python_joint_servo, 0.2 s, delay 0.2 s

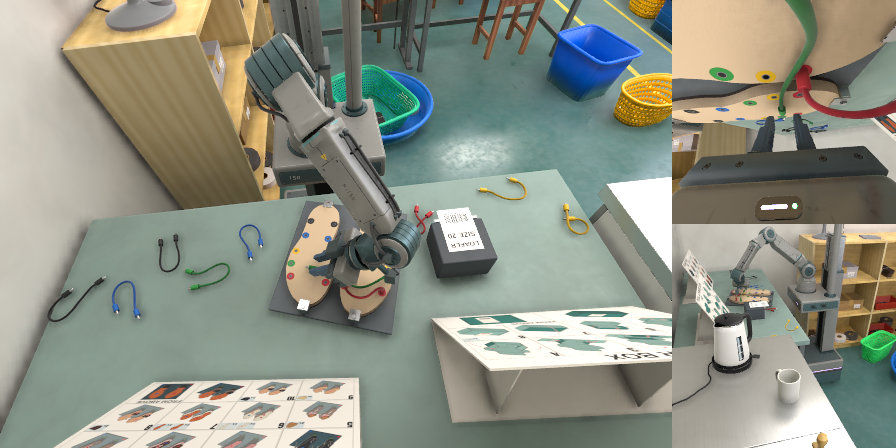R joints 6 46 33 94 -54 93 -23, 536 0 864, -24 -71 -66, 94 -33 1, 26. Torso joints 424. Camera 884 64 1516, -57 -2 -82, 8 99 -8
arm.servo_j([0.107, 0.806, 0.582, 1.639, -0.950, 1.626, -0.395])
arm.gripper.move(0.026)
torso.move(0.424)

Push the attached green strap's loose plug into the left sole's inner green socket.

arm.servo_j([0.103, 0.821, 0.568, 1.651, -0.959, 1.624, -0.383])
